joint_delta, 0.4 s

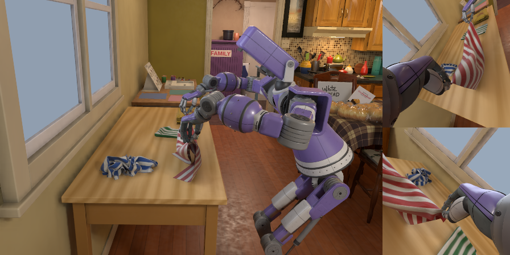R joints 82 84 -48 114 83 -47 8, 521 -324 996, 20 8 -98, 91 37 21, 0, tips 15 44 122, 22 57 125, 4 56 124, -13 53 122. L joints 122 73 -83 112 106 -55 -17, 500 214 1029, 9 -11 -99, -60 79 -15, 0, tips 15 -45 122, 21 -57 125, 4 -52 123, -13 -51 121. Torso joints 389. Base. Camera 517 1385 1450, -1 -95 -30, -100 1 2

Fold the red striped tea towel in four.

R435561458555475567522500t501509496i499492497m500499499r500500500 L469509488531481512491501t502492497i499509497m500500501r500499500 B500500500
